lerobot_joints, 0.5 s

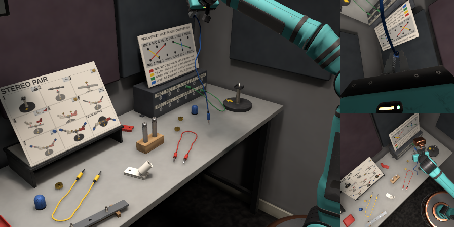R joints 40 -3 71 -31 66 36, 497 -506 553, 21 -79 -57, 97 25 1, 13. Base. Camera 738 858 790, -9 -89 -45, -99 11 0
{"j1.pos": 40.2, "j2.pos": -2.8, "j3.pos": 70.7, "j4.pos": -30.9, "j5.pos": 66.0, "j6.pos": 36.1, "grip.pos": 11, "forward.pos": 0.0, "left.pos": 0.0, "turn_left.pos": 0.0}

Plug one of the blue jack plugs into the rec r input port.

{"j1.pos": 40.2, "j2.pos": -2.9, "j3.pos": 70.7, "j4.pos": -30.9, "j5.pos": 66.0, "j6.pos": 36.1, "grip.pos": 0, "forward.pos": 0.0, "left.pos": 0.0, "turn_left.pos": 0.0}
